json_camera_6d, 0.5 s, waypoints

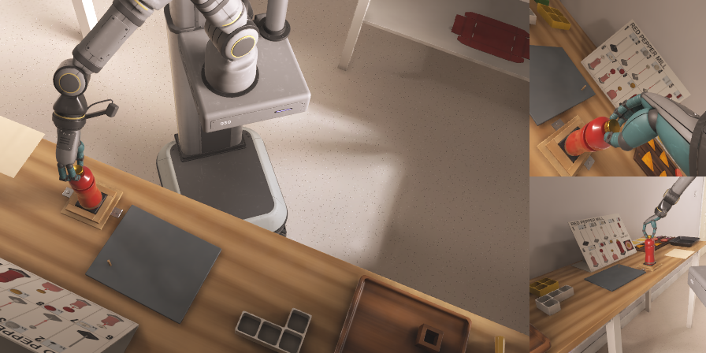R -409 -16 1207, -8 46 89, -26 85 -46, 18, tips 12 24 104, 20 55 105, 5 54 105. Base. Camera 1265, 8 -46 -88
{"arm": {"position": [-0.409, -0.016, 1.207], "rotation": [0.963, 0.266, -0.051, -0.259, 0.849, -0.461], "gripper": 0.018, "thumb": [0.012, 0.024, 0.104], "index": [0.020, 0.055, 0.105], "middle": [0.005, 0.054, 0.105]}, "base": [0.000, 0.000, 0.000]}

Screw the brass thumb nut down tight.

{"arm": {"position": [-0.409, -0.015, 1.207], "rotation": [0.512, 0.779, -0.363, -0.855, 0.423, -0.299], "gripper": 0.003, "thumb": [0.013, 0.037, 0.100], "index": [0.019, 0.049, 0.103], "middle": [0.005, 0.048, 0.103]}, "base": [0.000, 0.000, 0.000]}
